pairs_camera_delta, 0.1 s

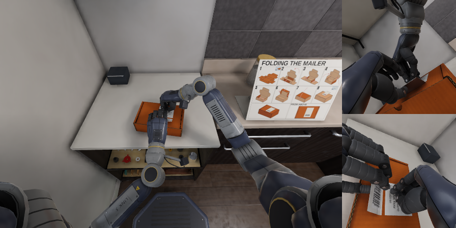R -27 -13 617, -19 65 74, -87 -46 17, 0, tips 15 49 117, 26 53 126, 4 46 122, -12 49 120, -28 53 109. L -36 20 562, -1 -37 93, -6 93 36, 24, tips 15 -27 124, 22 -66 126, 4 -65 125, -13 -66 122, -27 -67 110. Base. Camera 554, 0 -63 -78

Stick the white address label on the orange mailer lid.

R: position x=+3 y=+7 z=+9 rotation rx=-1.3 ry=+0.5 rz=-0.1 thumb thumb_x=-5 thumb_y=-8 thumb_z=+4 index index_x=-1 index_y=+0 index_z=+0 middle middle_x=+0 middle_y=+4 middle_z=+3 ring ring_x=+0 ring_y=+2 ring_z=+1 | L: position x=-2 y=+8 z=-10 rotation rx=+0.1 ry=+0.0 rz=+0.1 grip=-15 thumb thumb_x=-2 thumb_y=-5 thumb_z=-2 index index_x=+0 index_y=-1 index_z=+0 middle middle_x=+0 middle_y=-1 middle_z=+1 ring ring_x=+0 ring_y=+0 ring_z=+0 little little_x=+0 little_y=+0 little_z=+0 | base forward=+0 left=+0 turn_left=+0.0
